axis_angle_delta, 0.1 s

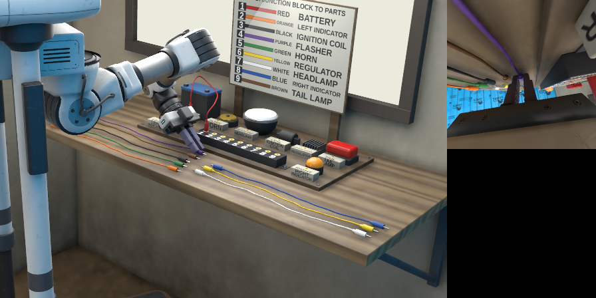R 684 234 20, 25 -71 -65, 94 33 0, 10. Base. Camera -218 -1372 727, 49 80 -36, 86 -51 5

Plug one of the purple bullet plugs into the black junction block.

position: 0.3 -0.1 2.1; rotation: 0.69 0.22 -0.69 6.2; gripper: 0.0
base: 0.0 0.0 0.0
